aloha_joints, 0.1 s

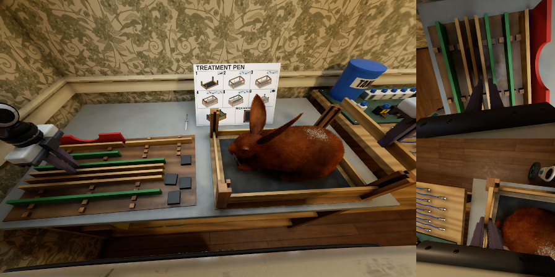R joints 130 86 -123 93 82 -96 5, 390 -585 997, 2 -19 -98, 0 98 -19, 9. L joints 94 76 -108 89 91 -76 -76, 430 495 867, 0 0 -100, 100 3 0, 15. Torso joints 375. Base. Head -3 50. Camera 147 -4 1340, 64 -3 -76, -5 -100 0
[1.636, 1.334, -1.884, 1.559, 1.586, -1.322, -1.324, 0.12, 2.262, 1.499, -2.145, 1.618, 1.431, -1.683, 0.090, 0.07, 0.375, 0.000, 0.000, 0.000, -0.053, 0.871]

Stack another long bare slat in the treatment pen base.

[1.624, 1.331, -1.886, 1.556, 1.584, -1.308, -1.323, 0.12, 2.258, 1.496, -2.145, 1.616, 1.432, -1.678, 0.091, 0.00, 0.375, 0.000, 0.000, 0.000, -0.051, 0.869]
